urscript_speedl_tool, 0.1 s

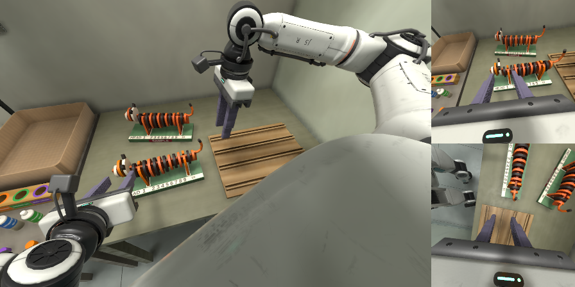R 22 338 352, -12 99 -3, -31 -1 95, 43. L -251 381 204, -25 58 78, 95 0 30, 50. Base. Head -38 49. Camera 587, 0 76 65, 100 0 0

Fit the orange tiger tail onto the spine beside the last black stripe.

halt
